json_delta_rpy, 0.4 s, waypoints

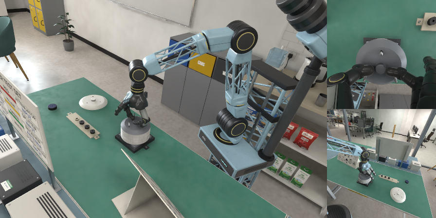R 602 -104 117, 0 2 -100, 41 -91 -2, 28, tips 0 -30 157, 30 113 166, 0 21 156, -30 114 165. Base. Camera 904 725 826, -39 -72 -57, -91 40 12

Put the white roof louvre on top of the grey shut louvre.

{"arm": {"position": {"x": 12.3, "y": -34.2, "z": 43.9}, "rotation": {"roll": -1.9, "pitch": -5.7, "yaw": 0.1}, "grip": 0.27, "thumb": {"thumb_x": 0.0, "thumb_y": -3.3, "thumb_z": 0.8}, "index": {"index_x": 0.0, "index_y": 10.7, "index_z": -8.7}, "middle": {"middle_x": 0.0, "middle_y": 10.6, "middle_z": 4.6}, "ring": {"ring_x": 0.0, "ring_y": 10.6, "ring_z": -8.9}}}
